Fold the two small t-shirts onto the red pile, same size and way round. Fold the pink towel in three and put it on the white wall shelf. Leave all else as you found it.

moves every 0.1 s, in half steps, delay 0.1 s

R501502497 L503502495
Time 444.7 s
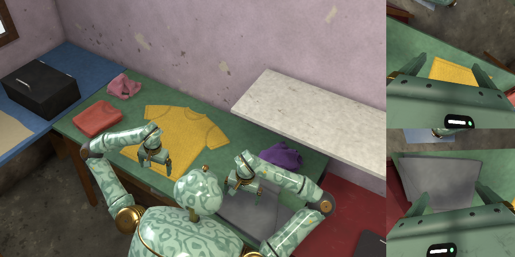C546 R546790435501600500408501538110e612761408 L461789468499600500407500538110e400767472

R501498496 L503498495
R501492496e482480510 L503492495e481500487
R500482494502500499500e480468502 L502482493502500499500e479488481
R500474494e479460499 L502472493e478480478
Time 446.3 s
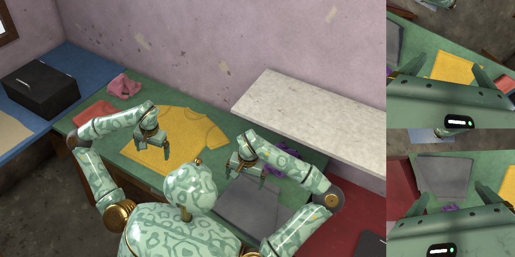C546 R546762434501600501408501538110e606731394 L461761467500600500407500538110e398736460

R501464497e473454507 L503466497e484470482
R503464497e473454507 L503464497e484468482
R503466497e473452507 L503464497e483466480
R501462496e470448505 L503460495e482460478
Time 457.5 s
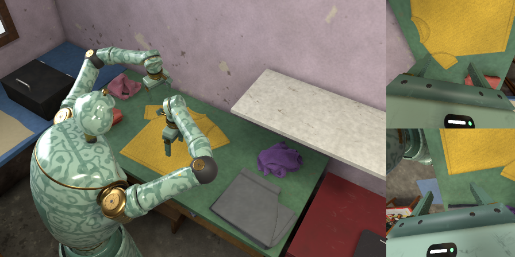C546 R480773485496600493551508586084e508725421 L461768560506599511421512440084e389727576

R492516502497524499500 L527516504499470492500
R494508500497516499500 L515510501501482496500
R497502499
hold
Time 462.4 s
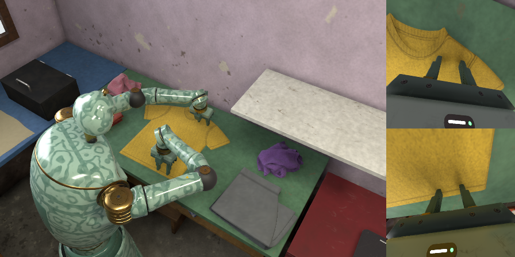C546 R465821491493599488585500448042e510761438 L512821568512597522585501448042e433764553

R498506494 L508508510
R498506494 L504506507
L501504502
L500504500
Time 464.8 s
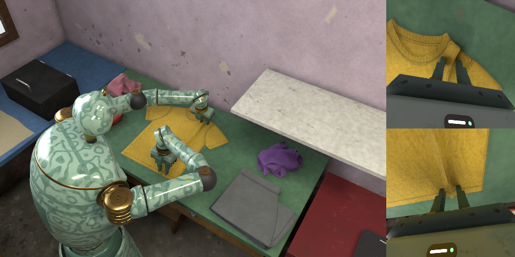C546 R465821490493599488585500448026e510761438 L513823570513597522585500448027e435765551

R499504498500500500495 L500506500500500500495
hold
hold
hold
R499506498499500503495 L500506500500500500495
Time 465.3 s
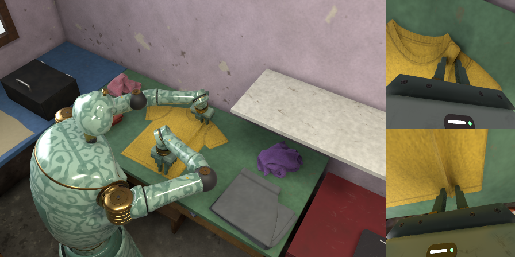C546 R465821490493599488585500448022e510761438 L513823570513597522585500448022e435765551

hold
R499504498
hold
R500504500500500500496 L499506503500500500495
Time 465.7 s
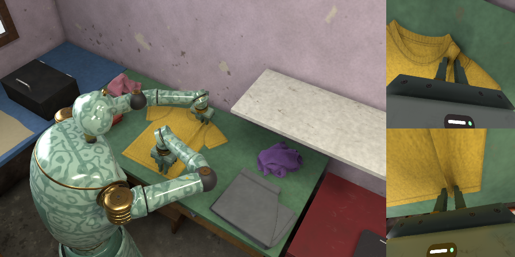C546 R465821490492599488586500448017e510761437 L514823570513597522585500448017e435765551

hold
hold
R499506498
R499506498498500501495 L500506500500500500497
L500506500500500500497
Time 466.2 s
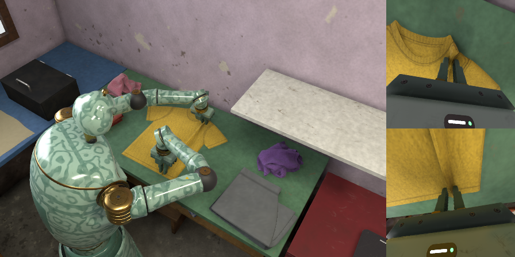C546 R465821490493599488586500448013e511761437 L513823570513597522585500447012e435765551

R500504500
hold
R500504500500500500497 L499506503500500500497
hold
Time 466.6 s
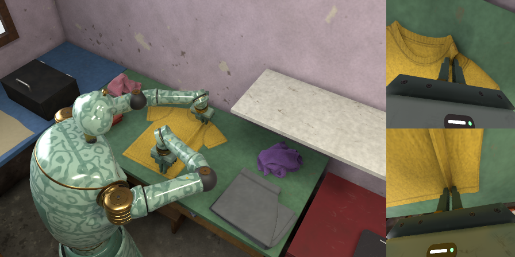C546 R465821490492599488586500448007e510761438 L514823570513597522585500447009e435765551

R499506498500500500503 L500506500500500500503
R500500500 L500500500
hold
hold
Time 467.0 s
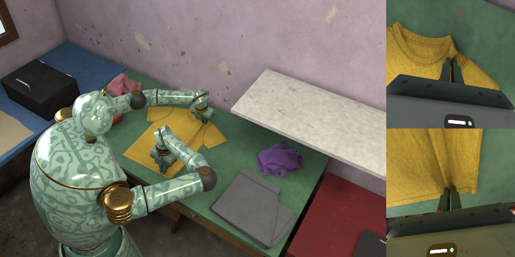C546 R465821490493599488586500448005e510761438 L514823570513597522585500447005e434765551

hold
hold
L500500500500500500495
L500502500
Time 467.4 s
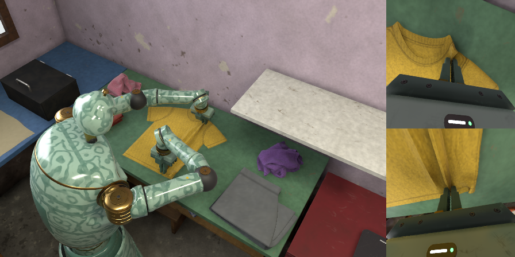C546 R465821490493599488586500448005e510761438 L514823570513597522585500447005e434765551

hold
R500502500
R500504500
L501504502
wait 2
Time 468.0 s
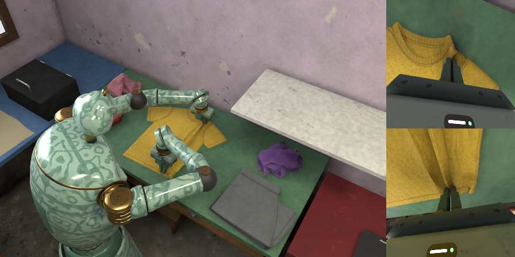C546 R465821490493599488586500448005e510761438 L514823570513597522585500447003e435765550

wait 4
L498502501
hold
L501504502
R499502498
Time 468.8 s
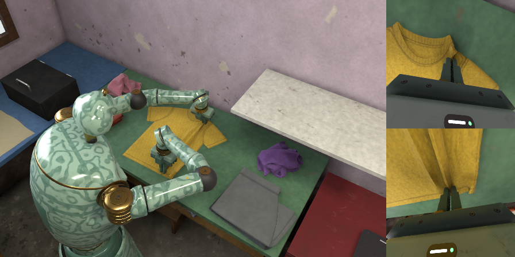C546 R465821490493599488586500448005e510761438 L514823570513597522585500447003e434765551

hold
hold
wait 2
L498502501
hold
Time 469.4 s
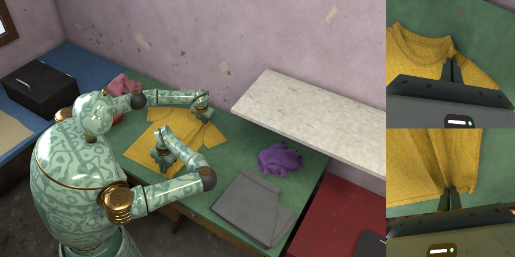C546 R465821490493599488586500448005e510761438 L514823570513597522585500447003e435765550

L501504502
R500504500
hold
hold
L500502500
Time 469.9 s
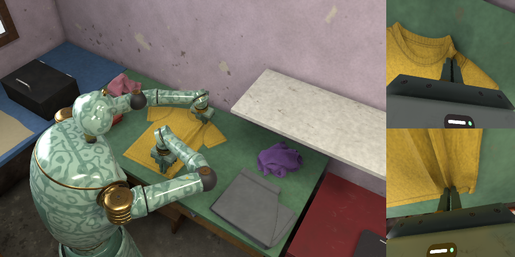C546 R465821490493599488586500448005e510761438 L514823570513597522585500447003e435765550

R499502498
hold
L500504500
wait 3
R500504500
L498502501
hold
L501504502
